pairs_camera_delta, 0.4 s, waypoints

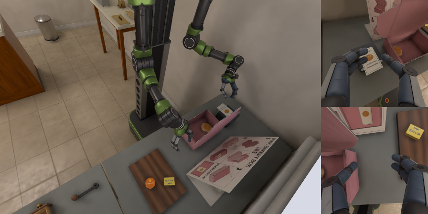R 127 206 828, 15 84 53, -81 41 -42, 78, tips 0 -48 145, 12 47 147, -12 47 147. L 462 -75 993, 7 100 -1, -98 6 -18, 30, tips 0 24 145, 12 -23 146, -12 -23 146. Base. Camera 887, 11 -59 -80

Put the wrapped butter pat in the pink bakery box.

R: position x=-66 y=+123 z=-81 rotation rx=-4.5 ry=+14.6 rz=+25.8 grip=+1 thumb thumb_x=+0 thumb_y=+0 thumb_z=+0 index index_x=+0 index_y=+0 index_z=+0 middle middle_x=+0 middle_y=-1 middle_z=+0 | L: position x=+0 y=+0 z=+0 rotation rx=+0.1 ry=+0.0 rz=+0.0 grip=+1 thumb thumb_x=+0 thumb_y=+0 thumb_z=+0 index index_x=+0 index_y=+0 index_z=+0 middle middle_x=+0 middle_y=+0 middle_z=+0 | base forward=+0 left=+0 turn_left=+0.0
